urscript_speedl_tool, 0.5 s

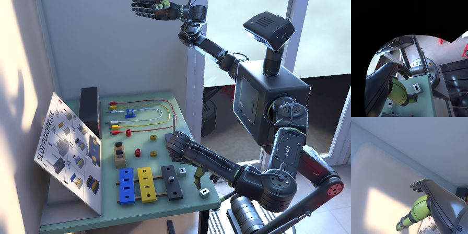R -115 251 1209, -72 -17 -67, -68 -2 73, 96, tips 15 -12 123, 21 106 124, 4 106 125, -13 107 122, -28 104 102. L 107 744 788, 0 100 0, -82 0 -57, 48, tips 15 -16 124, 24 -79 125, 6 -79 125, -10 -40 66, -22 -39 60. Camera 815, 0 52 85, 100 0 0

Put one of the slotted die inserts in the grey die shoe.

speedl(in_tool([0.000, 0.000, 0.000, 0.00, 0.00, 0.00]), a=5) # right
rq_move(0) # right
set_thumb([0.000, 0.000, 0.000]) # right
set_index([0.000, 0.000, 0.000]) # right
set_middle([0.000, 0.000, 0.000]) # right
set_ring([0.000, 0.000, 0.000]) # right
set_little([0.000, 0.000, 0.000]) # right
speedl(in_tool([-0.009, -0.002, 0.047, 0.00, 0.00, 0.01]), a=5) # left
rq_move(139) # left
set_thumb([0.000, 0.014, 0.003]) # left
set_index([0.000, -0.003, 0.000]) # left
set_middle([0.000, -0.003, 0.001]) # left
set_ring([0.000, 0.000, 0.002]) # left
set_little([0.002, 0.000, 0.002]) # left
